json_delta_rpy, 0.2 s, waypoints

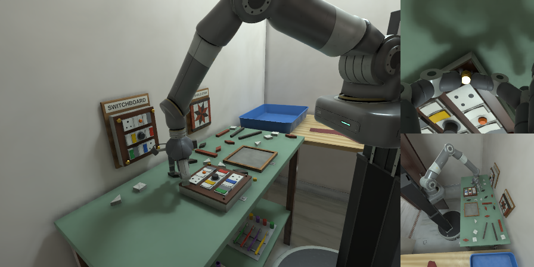R 625 -76 871, -2 7 -100, 27 -96 -7, 10, tips 0 -19 157, 30 102 174, 0 14 159, -30 95 176. Base. Camera 532 602 1291, 2 -94 -33, -100 0 -8

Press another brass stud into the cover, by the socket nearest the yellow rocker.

{"arm": {"position": {"x": 0.0, "y": 0.0, "z": -6.0}, "rotation": {"roll": -0.3, "pitch": 0.1, "yaw": 0.5}, "grip": 0.00, "thumb": {"thumb_x": 0.0, "thumb_y": 4.1, "thumb_z": -2.4}, "index": {"index_x": 0.0, "index_y": 6.3, "index_z": -4.6}, "middle": {"middle_x": 0.0, "middle_y": -8.8, "middle_z": -4.4}, "ring": {"ring_x": 0.0, "ring_y": 0.8, "ring_z": -0.7}}}
